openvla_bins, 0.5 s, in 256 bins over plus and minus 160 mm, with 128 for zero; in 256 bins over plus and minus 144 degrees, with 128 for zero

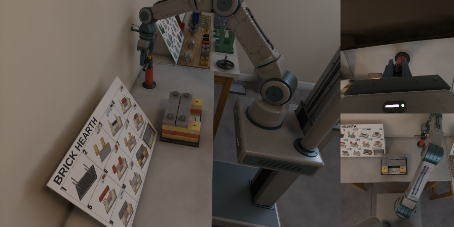R -139 -260 1075, -20 80 57, 18 -54 82, 21. Base. Camera 683, 6 -73 -68

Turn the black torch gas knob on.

128 128 127 111 125 130 37 128 128 128
